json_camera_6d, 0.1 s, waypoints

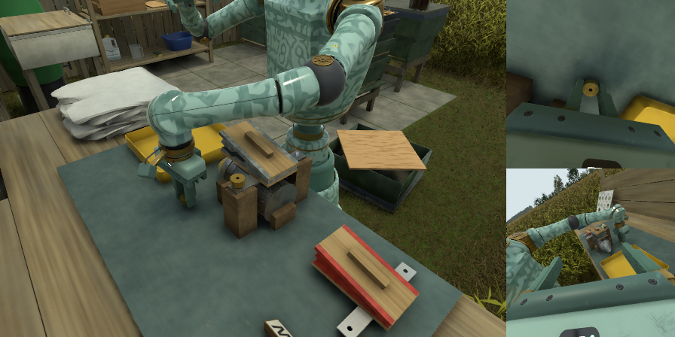R -164 -464 873, 39 71 -59, -92 33 -21, 110. L -151 64 697, -1 78 62, -74 -43 52, 26. Base. Camera 1397, 0 -79 -61
{"right": {"position": [-0.164, -0.464, 0.873], "rotation": [-0.046, -0.619, -0.784, -0.920, 0.331, -0.208], "gripper": 0.110}, "left": {"position": [-0.151, 0.064, 0.697], "rotation": [-0.675, 0.452, -0.582, -0.737, -0.427, 0.523], "gripper": 0.026}, "base": [0.000, 0.000, 0.000]}

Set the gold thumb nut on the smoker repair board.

{"right": {"position": [-0.164, -0.465, 0.873], "rotation": [-0.046, -0.620, -0.784, -0.920, 0.331, -0.208], "gripper": 0.110}, "left": {"position": [-0.150, 0.070, 0.702], "rotation": [-0.667, 0.458, -0.588, -0.745, -0.425, 0.514], "gripper": 0.016}, "base": [-0.001, 0.000, 0.000]}
